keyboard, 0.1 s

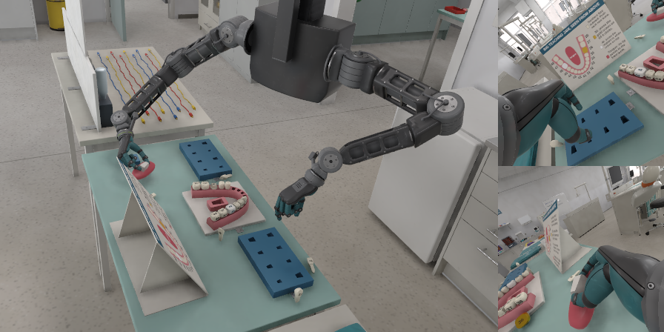R -316 1004 1468, 78 50 -39, -44 -1 -90, 21, tips 14 21 124, 15 71 125, 6 45 63, -10 43 56. L 208 910 1116, 0 100 -1, 90 0 43, 28, tips 15 -17 124, 15 -77 125, 6 -43 74, -10 -40 66. Base. Camera 1082, 5 55 83, 100 -9 0

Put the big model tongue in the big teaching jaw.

R> d2 w1 i2 q4 j5 x15
